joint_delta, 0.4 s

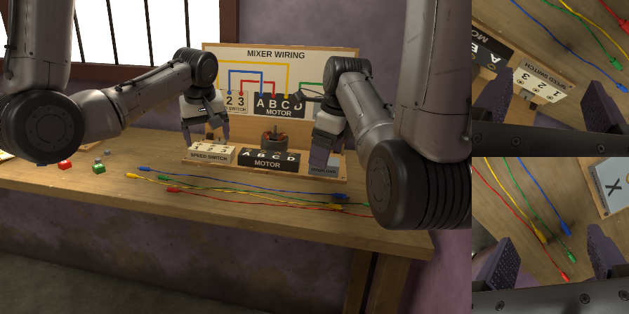R joints -12 7 -22 119 6 -97 125, 300 -121 119, 9 12 -99, 98 -19 7, 79. L joints -27 0 -15 128 -11 -87 47, 260 155 129, 26 2 -97, -55 82 -13, 80. Torso joints 550. Base. Camera -390 -216 421, 82 37 -43, 42 -91 0

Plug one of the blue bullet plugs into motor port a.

R478548554428623690382481 L442464642510597620616480 B500500500
